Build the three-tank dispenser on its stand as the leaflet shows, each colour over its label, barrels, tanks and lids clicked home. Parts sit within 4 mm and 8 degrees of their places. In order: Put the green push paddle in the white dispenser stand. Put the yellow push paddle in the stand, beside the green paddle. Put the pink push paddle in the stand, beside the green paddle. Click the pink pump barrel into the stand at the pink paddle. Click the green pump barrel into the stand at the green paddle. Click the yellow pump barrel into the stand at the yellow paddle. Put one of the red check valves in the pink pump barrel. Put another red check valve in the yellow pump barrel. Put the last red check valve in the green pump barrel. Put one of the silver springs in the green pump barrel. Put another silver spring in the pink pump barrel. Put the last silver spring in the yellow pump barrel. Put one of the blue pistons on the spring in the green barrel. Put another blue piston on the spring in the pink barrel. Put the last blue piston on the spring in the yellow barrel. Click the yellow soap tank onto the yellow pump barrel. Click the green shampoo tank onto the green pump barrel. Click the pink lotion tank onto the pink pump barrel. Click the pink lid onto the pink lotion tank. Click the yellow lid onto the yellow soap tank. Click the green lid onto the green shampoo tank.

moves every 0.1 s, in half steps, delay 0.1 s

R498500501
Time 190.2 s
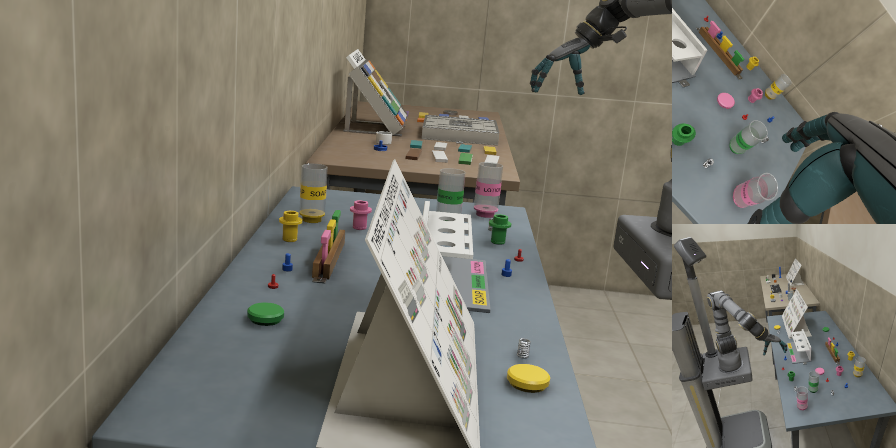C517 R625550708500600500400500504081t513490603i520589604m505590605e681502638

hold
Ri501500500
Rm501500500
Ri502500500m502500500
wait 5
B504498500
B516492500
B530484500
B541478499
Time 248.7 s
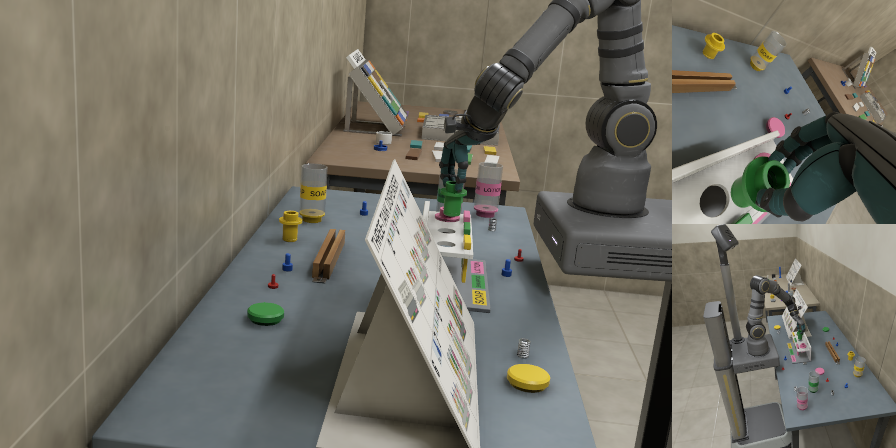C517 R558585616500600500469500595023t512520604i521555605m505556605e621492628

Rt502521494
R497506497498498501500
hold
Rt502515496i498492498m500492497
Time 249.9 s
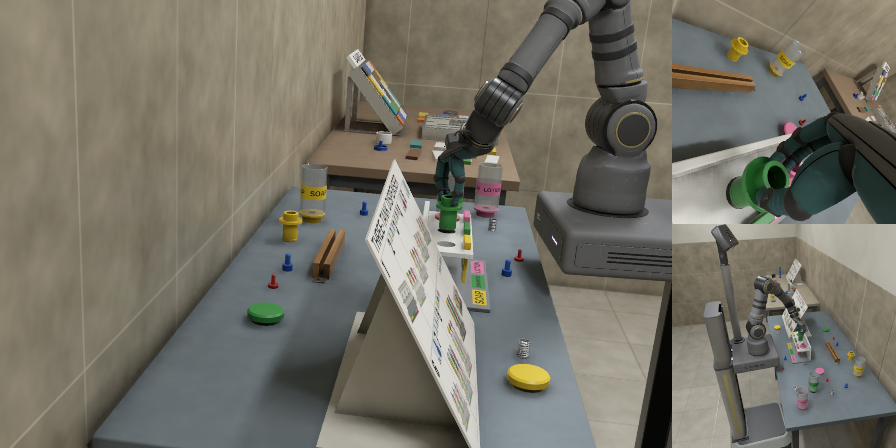C517 R557589613501600501462499593024t513520605i519555605m505556606e616493627

R499514503
R501512502
hold
hold
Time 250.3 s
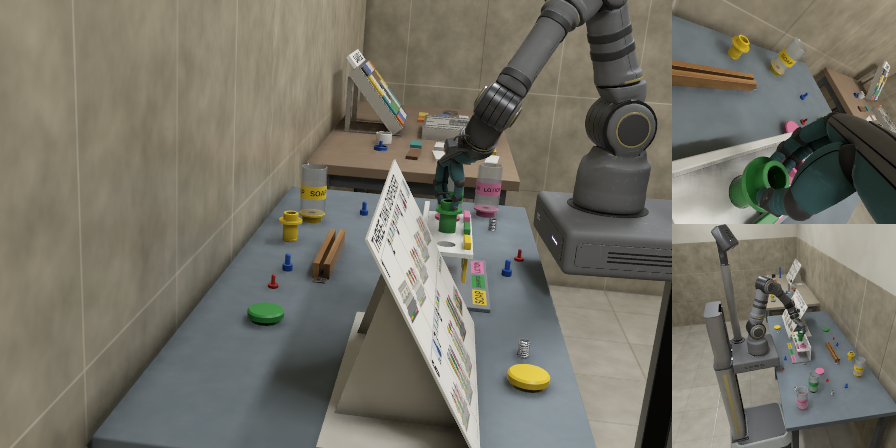C517 R557591613501600501462499593024t513520605i519555605m505556606e615493627

R498500501
hold
hold
R498516501
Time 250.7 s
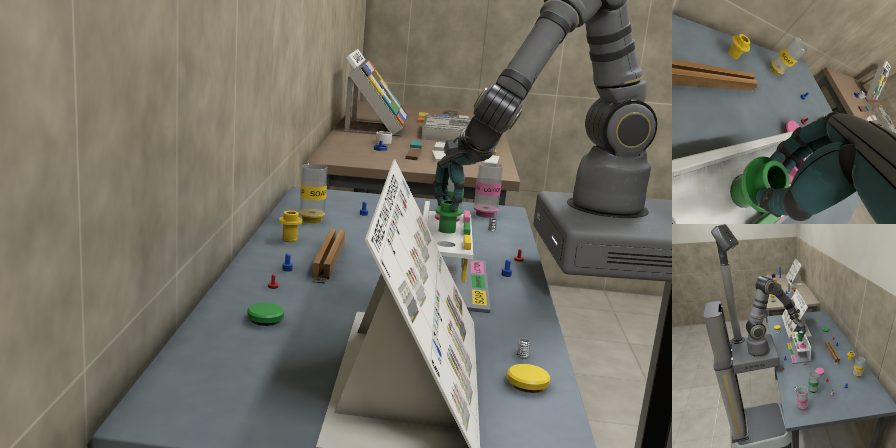C517 R557592613501600501462499593024t513520605i519555605m505556606e614494627

R498534501
R501544502
R501544502
R501538502
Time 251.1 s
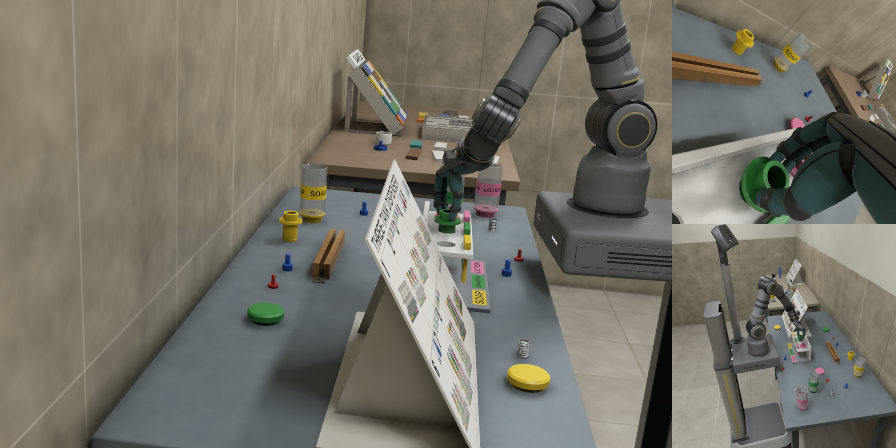C517 R557597613501600501462499593024t513520605i519555605m505556606e611495626

R498530501
R498524501
R499522503t501517496m500492497
Rt501519495i499491497m500491497
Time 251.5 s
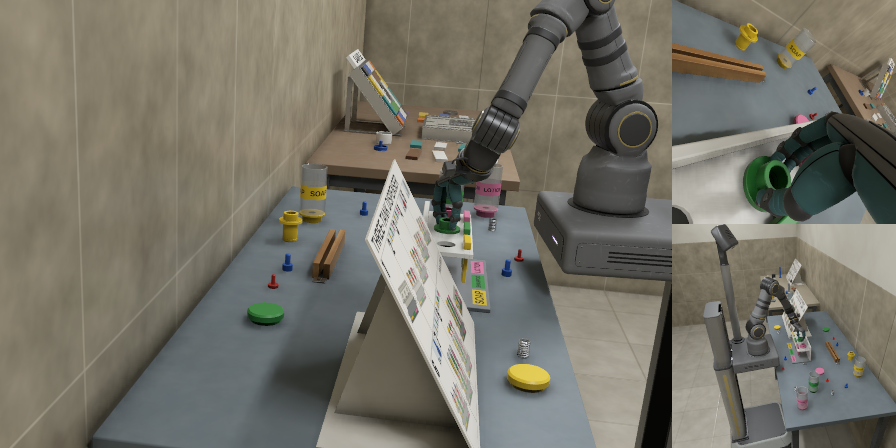C517 R557601613501600501462499593023t512519604i519555605m505556605e608496625

Rt502521494i499490497m500489496
R501510502t502522494
R501500502
R500496500
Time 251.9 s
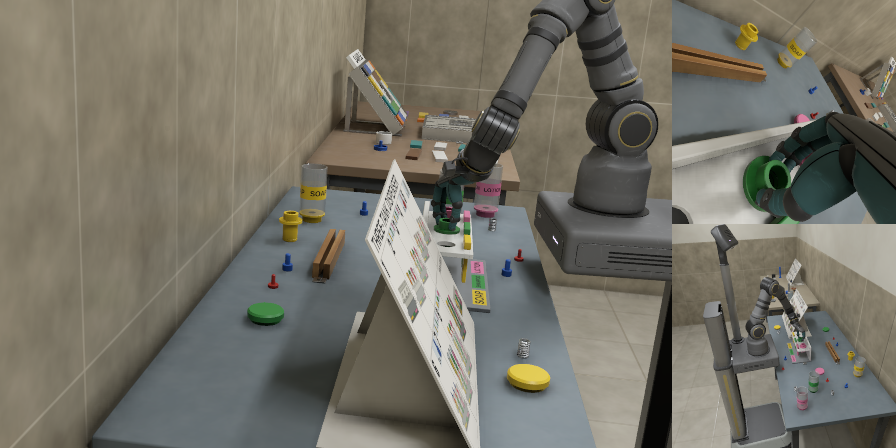C517 R557601613501600501462500593023t513520604i520555605m505555605e608496625

R498494501
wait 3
Rt501517496i499492498m499491497
R498500501t500506499i500497499m500497499
Rt500499500i500501500m500501500
